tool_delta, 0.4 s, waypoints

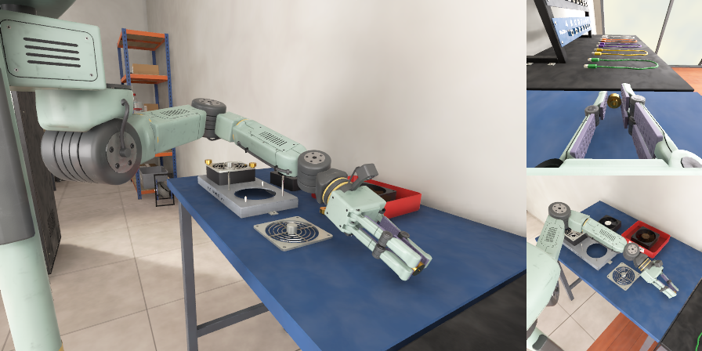R 218 215 383, 46 33 -83, -87 0 -48, 22. Base. Camera 255, 0 24 97, 100 -1 0

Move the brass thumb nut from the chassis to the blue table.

R491503507500502500491 B500500500
